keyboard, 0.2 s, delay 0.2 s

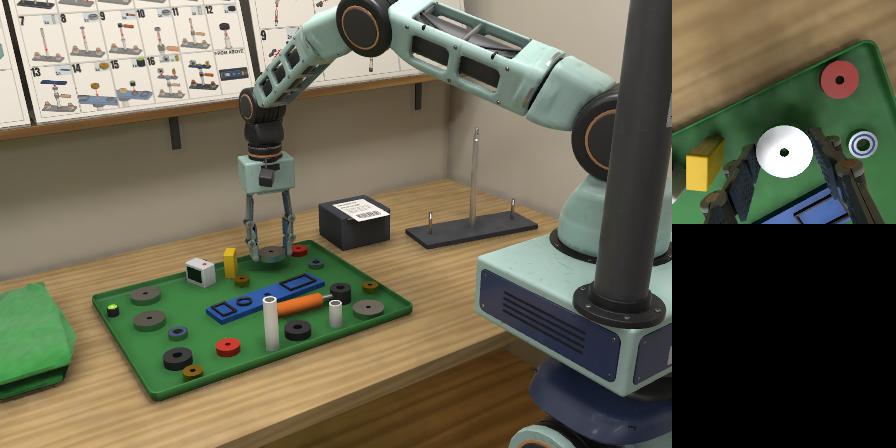R -140 516 1207, 0 100 0, 93 0 37, 53. Base. Camera 568, -1 36 93, 100 2 0

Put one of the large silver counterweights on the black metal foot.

> d33 r31 w5 x10
